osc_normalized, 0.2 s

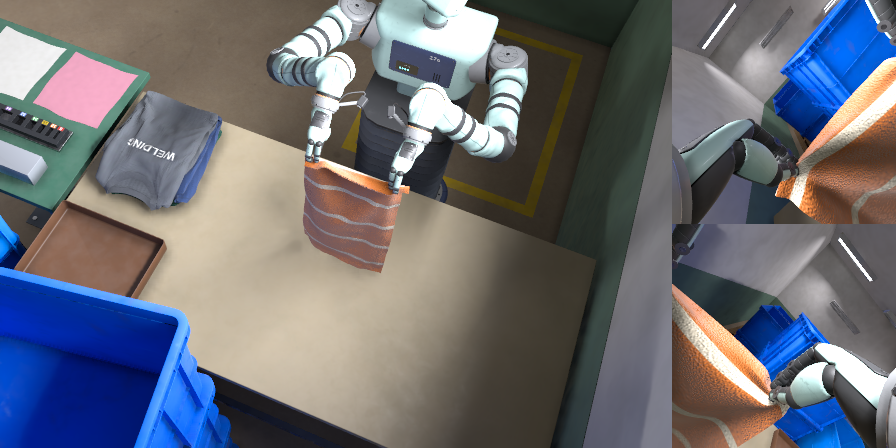R 604 -119 1342, 29 0 -96, 96 1 29, 0, tips 12 32 105, 18 41 105, 3 43 107. L 603 76 1342, 29 0 -96, -96 0 -29, 0, tips 13 -32 104, 18 -41 105, 4 -45 105. Base. Camera 1431 193 2671, -45 -13 -88, -37 93 5

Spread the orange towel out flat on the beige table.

[0.134, 0.011, -0.001, 0.003, -0.021, -0.013, 1.00, 0.000, 0.000, 0.000, 0.000, 0.000, 0.000, 0.000, 0.000, 0.000, 0.140, 0.009, 0.001, 0.001, -0.017, -0.009, 1.00, 0.000, 0.000, 0.000, 0.000, 0.000, 0.000, 0.000, 0.000, 0.000, 0.000, 0.000, 0.000]
